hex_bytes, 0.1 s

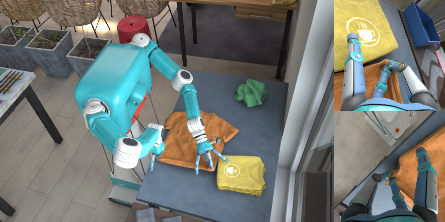R -206 1337 903, -9 100 4, 94 10 -32, 0, tips 0 -5 125, 75 0 122, 0 6 128, -85 0 117. L 61 1309 800, 28 56 -78, 20 -83 -52, 0, tips 0 4 124, 83 0 119, 0 -4 127, -75 0 122. Base. Camera 1369, -9 74 67, 99 12 0

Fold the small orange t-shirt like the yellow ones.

7F17F780E800800800FFF8008008008008008008008008008008008007F57F1802800800800FFF8008BF8A68398007D880072690D7968007C5800800800
